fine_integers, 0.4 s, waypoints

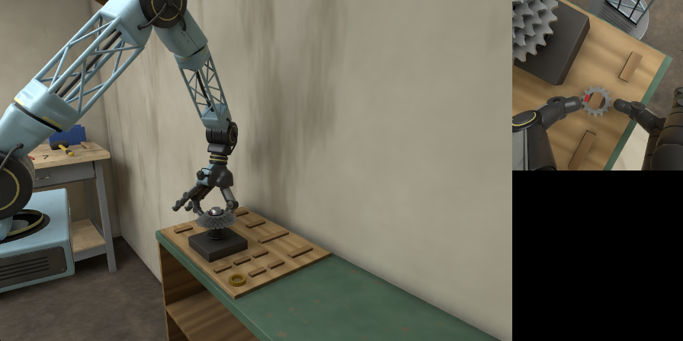R 569 174 42, -25 -16 -96, -54 84 0, 52, tips 0 -39 161, 30 125 156, 0 37 164, -30 123 159. Camera 205 -837 505, 45 85 -28, 88 -47 -2
56939,17430,4157,7997,-27373,1158,5176,0,-3856,16138,3034,12504,15647,0,3651,16370,-3034,12268,15886

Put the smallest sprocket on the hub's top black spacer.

57006,17201,2620,8141,-27372,1267,5182,0,-3870,16131,3034,12552,15590,0,3648,16379,-3034,12516,15645
